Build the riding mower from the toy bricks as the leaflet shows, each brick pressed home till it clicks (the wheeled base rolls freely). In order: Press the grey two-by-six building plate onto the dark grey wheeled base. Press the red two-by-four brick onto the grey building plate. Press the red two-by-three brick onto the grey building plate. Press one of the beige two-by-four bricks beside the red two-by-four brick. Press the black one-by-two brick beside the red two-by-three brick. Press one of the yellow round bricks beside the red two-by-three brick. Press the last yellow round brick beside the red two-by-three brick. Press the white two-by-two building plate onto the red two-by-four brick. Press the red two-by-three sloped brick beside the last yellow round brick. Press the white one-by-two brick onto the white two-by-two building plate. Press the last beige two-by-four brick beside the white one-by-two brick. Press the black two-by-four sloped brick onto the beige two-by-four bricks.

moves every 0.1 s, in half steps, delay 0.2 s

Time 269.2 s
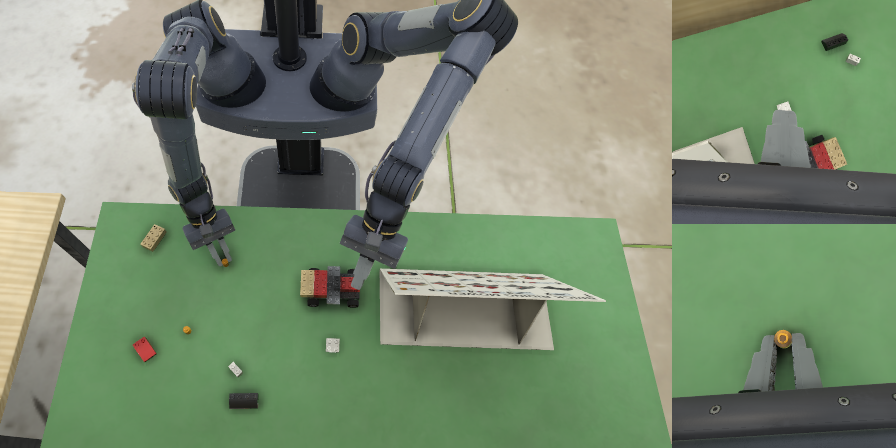C564 R435801367525585454412500452014e429674398 L514733328474581448410500544000e565656422

R575440491500516500500e579448547
R593450488500518500500e614462556
R600458487500520500500e632478564
R607466486500520500500e636490574
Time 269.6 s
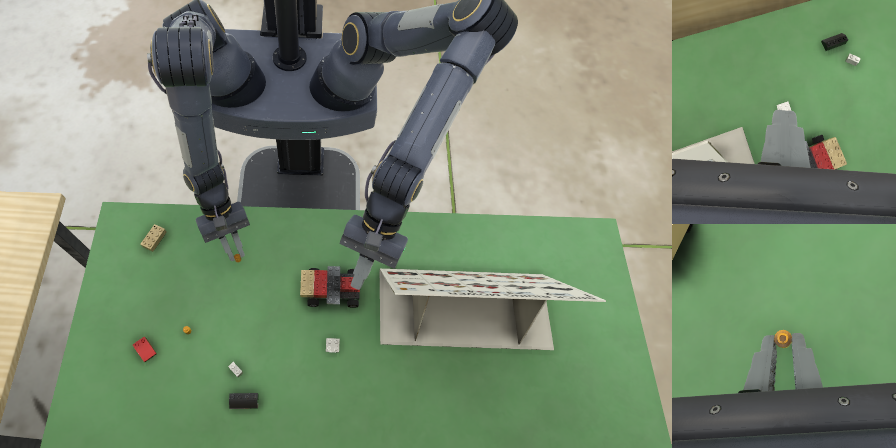C564 R447788366522585452409500458014e437662406 L514733328474581448410500544000e565656422

R605472488500520500500e620500575
R604478489500518500500e602510570
R607480486499520499500e586514565
R605486488497520500500e569520551
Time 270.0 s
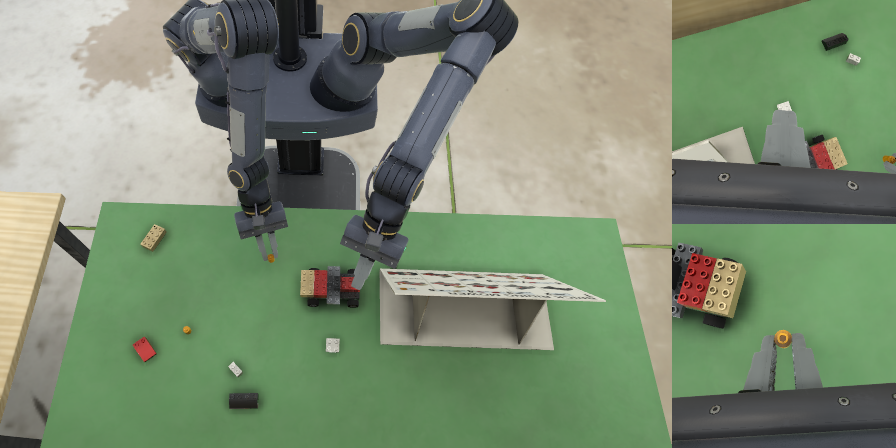C564 R469781363515585449404500472014e463659420 L514733328474581448410500544000e565656422

R605492488499520499500e552524536
R608498488500518500500e539528519
R605504488500518500500e526532498
R608506485499520499500e518536484
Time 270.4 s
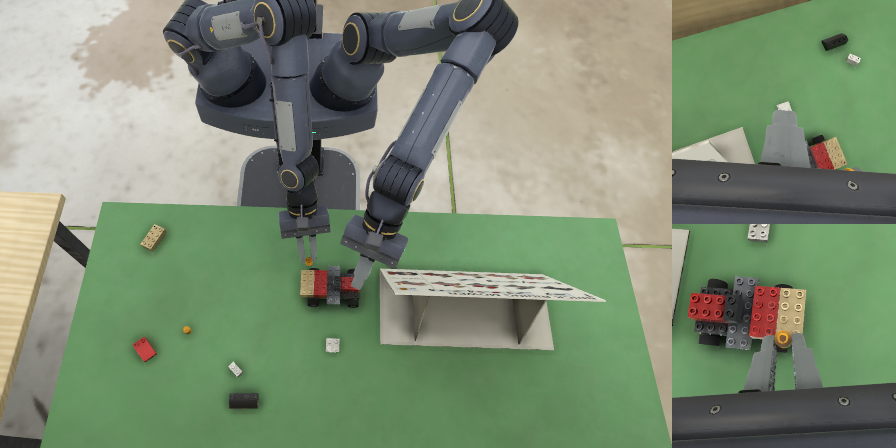C564 R491779360508585448401500486014e479663432 L514733328474581448410500544000e565656422

R598514489499520499500e513544472
R575524491500514500500e511548471
R551530494500510500500e515548478
R524520500
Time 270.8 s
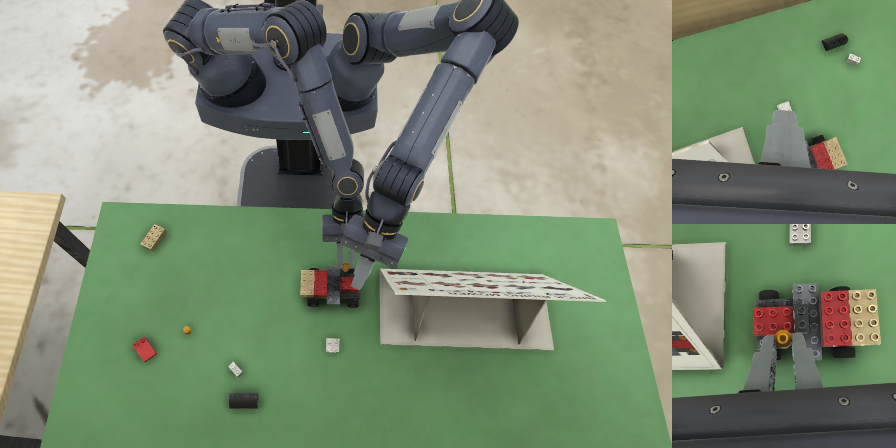C564 R513782357500585447400499499014e483671430 L514733328474581448410500544000e565656422

hold
hold
hold
hold
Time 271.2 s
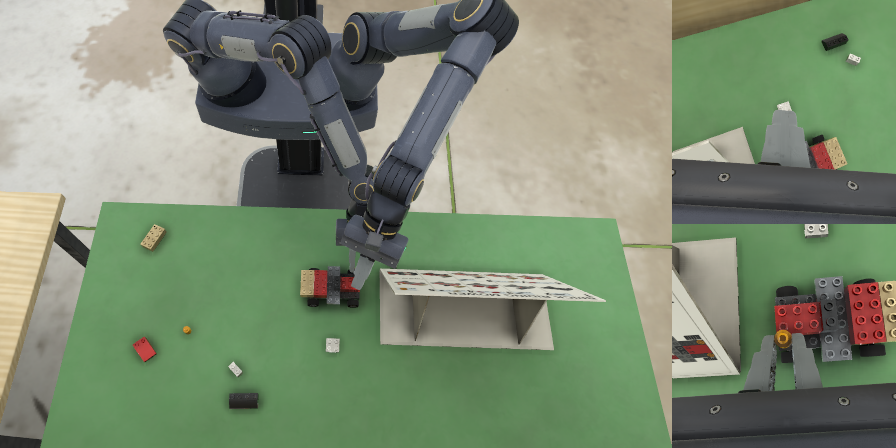C564 R518785356498585447400499502014e486677427 L514733328474581448410500544000e565656422

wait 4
R498502504
R500506506
R498514504499500499500
R497518503
R499522501
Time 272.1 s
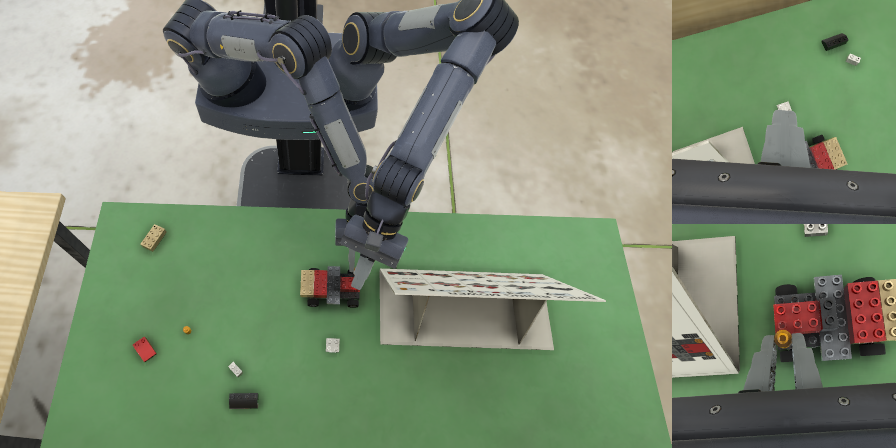C564 R518786357498585447400499502014e486677427 L514733328474581448410500544000e565656422

R499522501
R497514500
R497506500
hold
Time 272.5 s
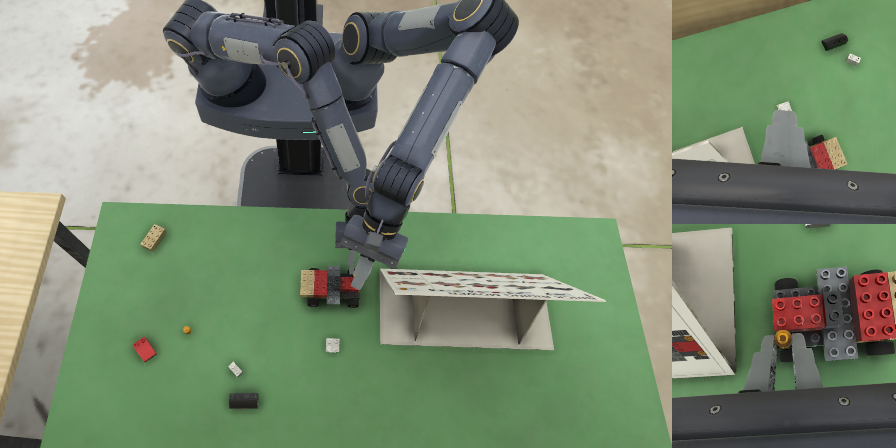C564 R518791357499585447400500502014e488681427 L514733328474581448410500544000e565656422

R499500501
R499500501
R499502501
hold
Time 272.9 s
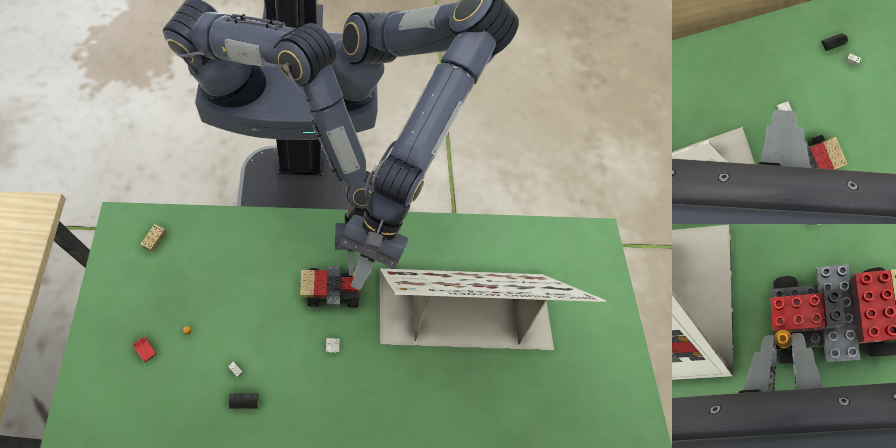C564 R518792356499585447400500502014e488682427 L514733328474581448410500544000e565656422

hold
hold
R499498501
R499496501
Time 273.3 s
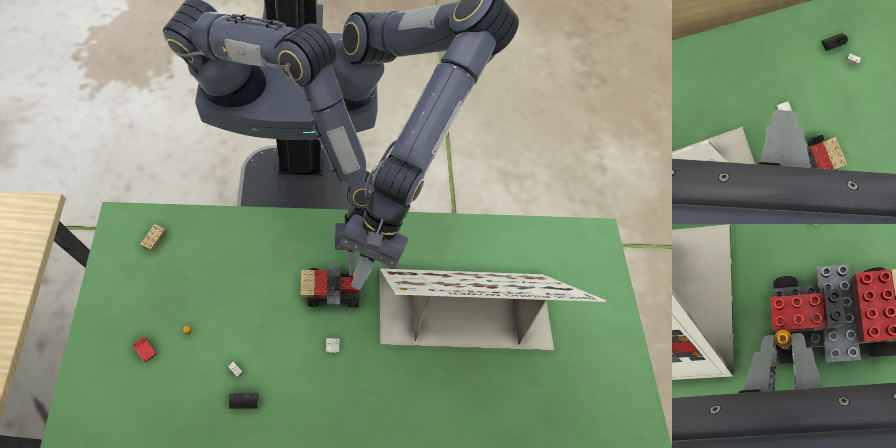C564 R518792356499584446400500502014e488682427 L514733328474581448410500544000e565656422

R499494501
hold
R500498503
R500500503
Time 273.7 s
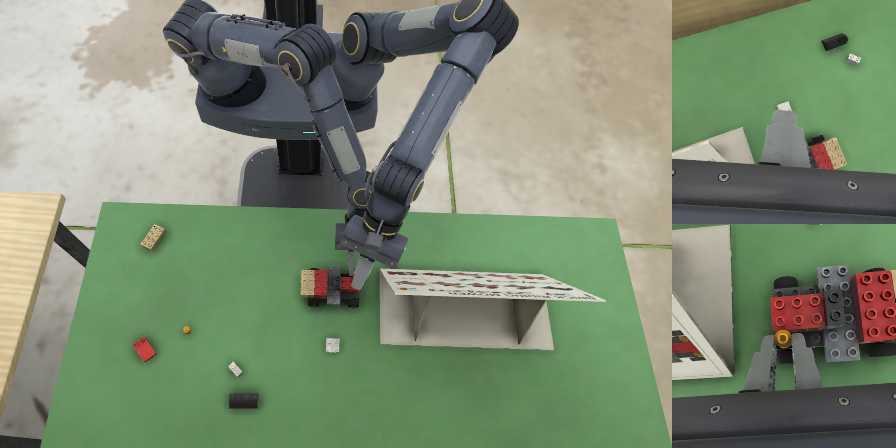C564 R518792356499585447400500502014e488681427 L514733328474581448410500544000e565656422

hold
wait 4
R499500501
hold
R499502501
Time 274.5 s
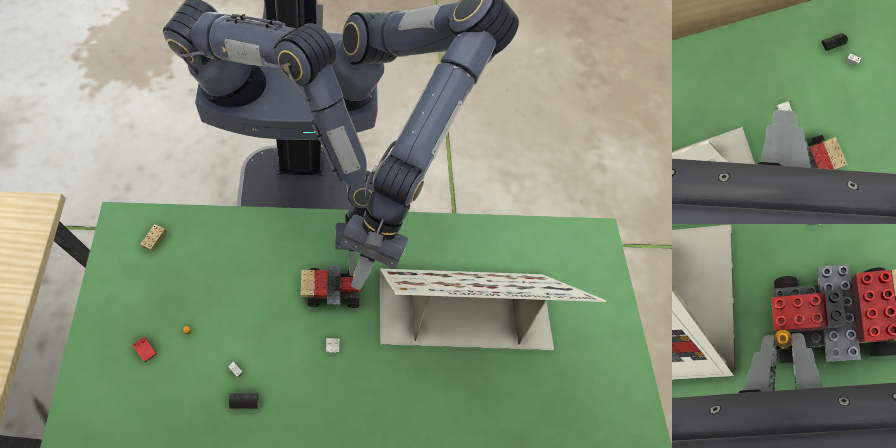C564 R518792357499584447400500502014e488682427 L514733328474581448410500544000e565656422

hold
hold
hold
R499504501501500499500
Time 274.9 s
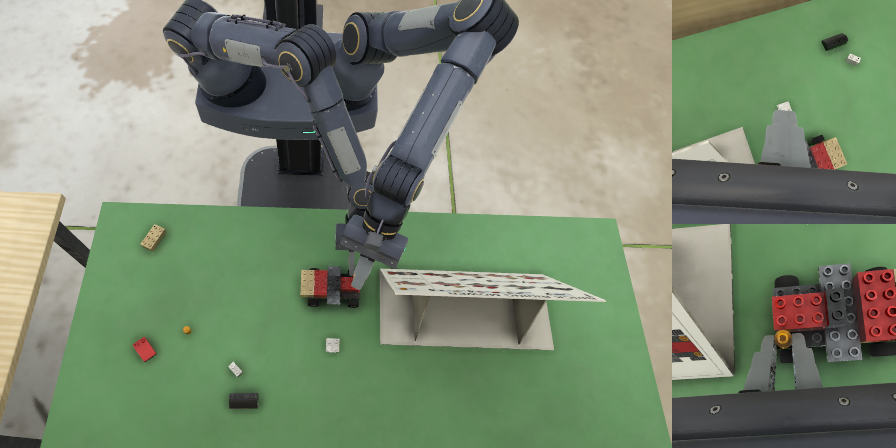C564 R518792356499584447400500502014e488682427 L514733328474581448410500544000e565656422

R500508503
R497508503
R497506503
R497502503
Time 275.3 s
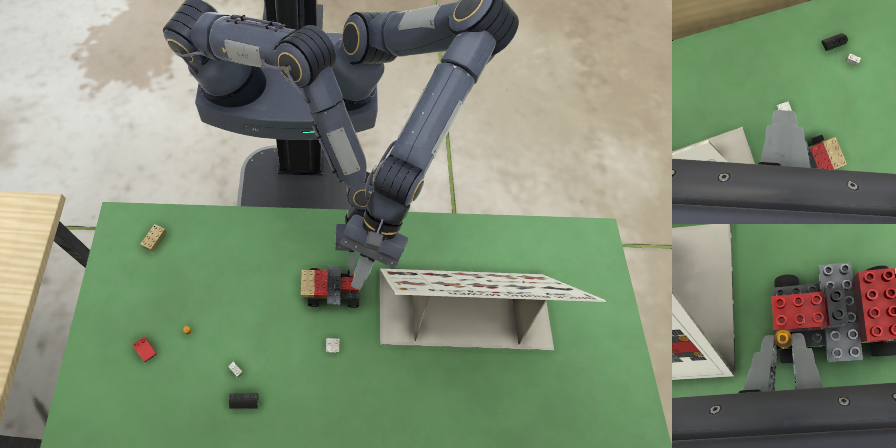C564 R518792356499585447400500502014e488682427 L514733328474581448410500544000e565656422

hold
hold
R497500503
R497500503500500500512
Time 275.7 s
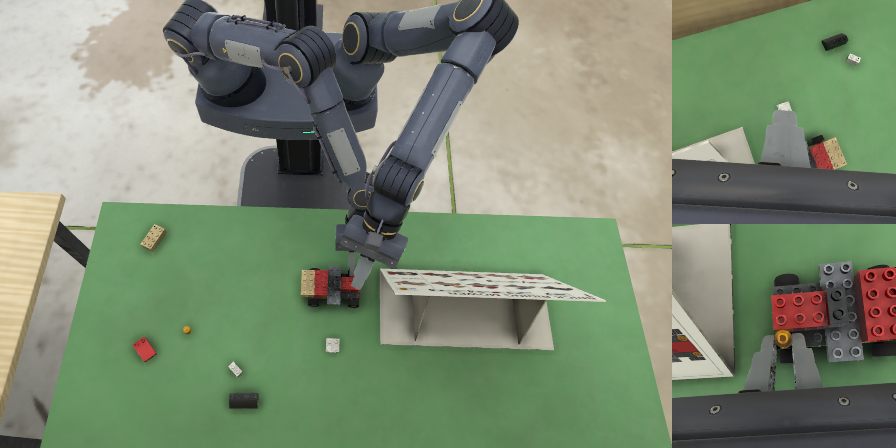C564 R519793356499585447400500502014e488683427 L514733328474581448410500544000e565656422

hold
hold
hold
R499496501
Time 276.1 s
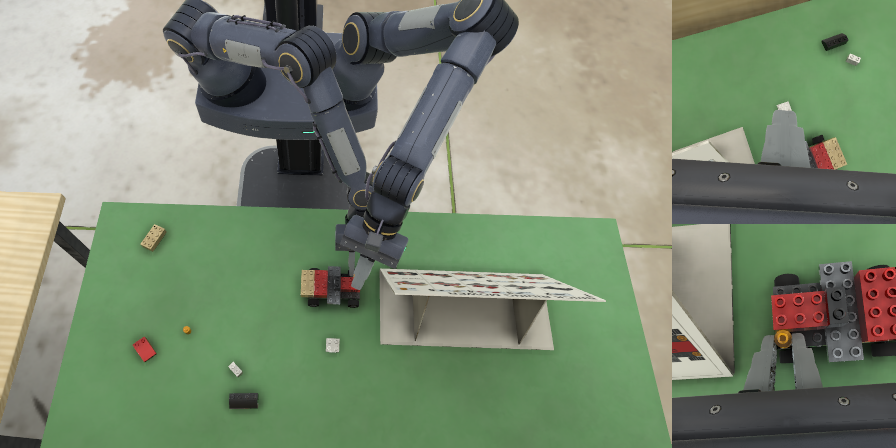C564 R518793356499585447400500502015e488683427 L514733328474581448410500544000e565656422

hold
hold
hold
R497468500 L497468503
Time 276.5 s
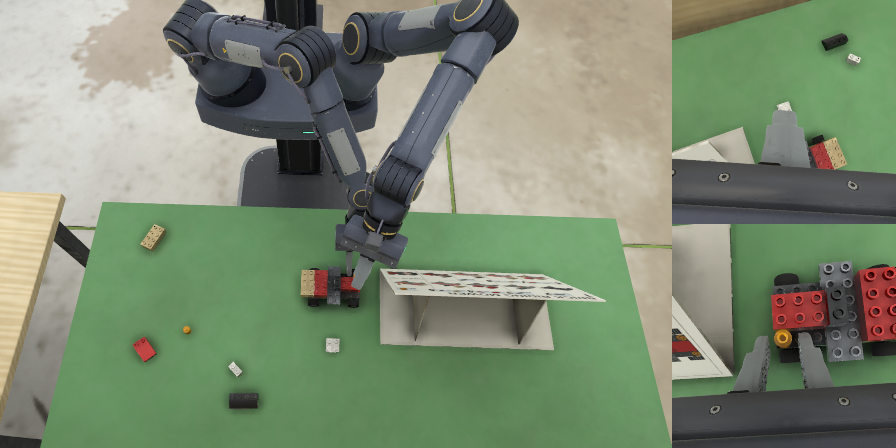C564 R518793357499585447400500502026e488682427 L514733328474581448410500544000e565656422

R494434500500500500503 L497438503
R483406496 L497422503
R466402493499500501505e456428505 L499432501
R443410482e449430503 L499458501
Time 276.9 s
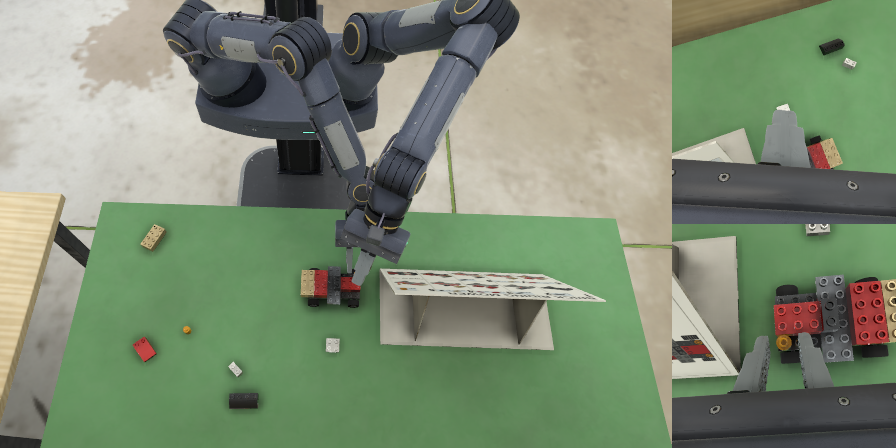C564 R518784356499585447400500502026e486677427 L514725328474581447410500544000e565654424

R422430477
R401456469
R395480466497500500503
R388498464
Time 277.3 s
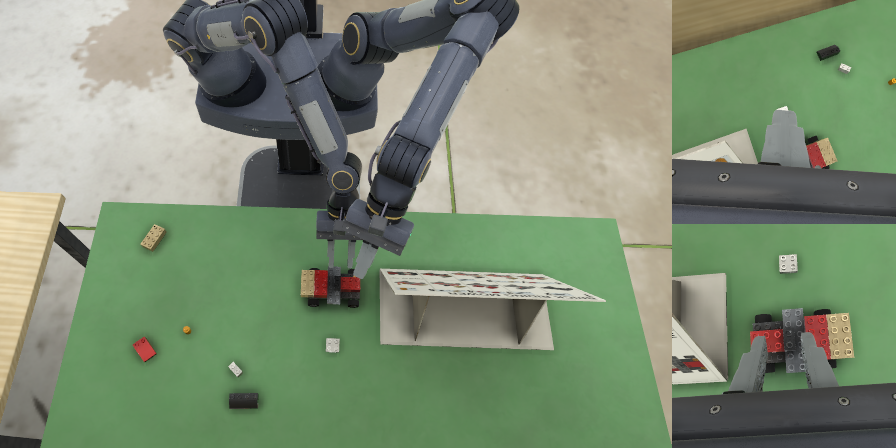C564 R505768352499584446400500502031e475663427 L514718328474581448410500544000e565652426

R388506467
R387510465
R390512465497500500504 L497498503
R388514464
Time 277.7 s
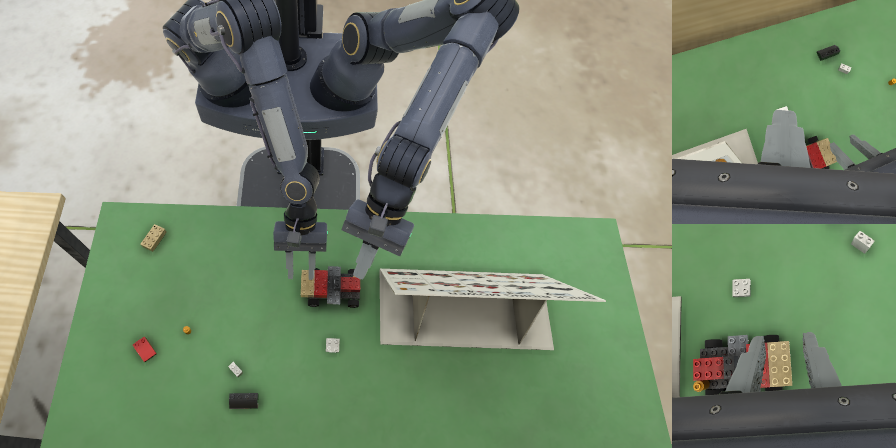C564 R483767344499584445400500502034e464658422 L514718328474581448410500544000e565653426

R391512467
R391510467
R388512467
R393514466497500500500
